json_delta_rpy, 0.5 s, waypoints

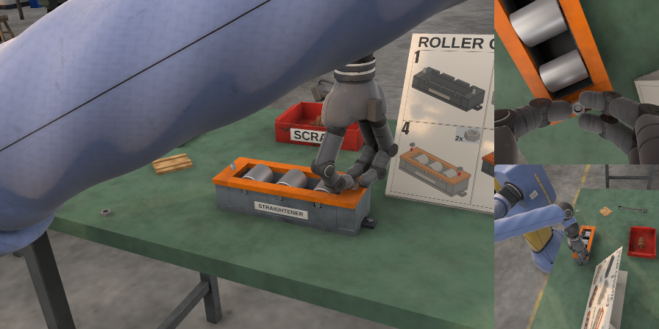R 679 -317 923, 0 0 -100, 98 -21 0, 7, tips 0 -17 158, 15 12 160, -15 13 160. Base. Camera 63 -713 1306, 63 65 -42, 69 -72 -8

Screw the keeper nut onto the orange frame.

{"arm": {"position": {"x": -0.1, "y": -1.6, "z": -0.4}, "rotation": {"roll": 0.2, "pitch": 0.1, "yaw": 27.8}, "grip": 0.11, "thumb": {"thumb_x": 0.0, "thumb_y": -3.4, "thumb_z": 0.1}, "index": {"index_x": 0.0, "index_y": 7.1, "index_z": 0.0}, "middle": {"middle_x": 0.0, "middle_y": 5.4, "middle_z": 0.0}}}
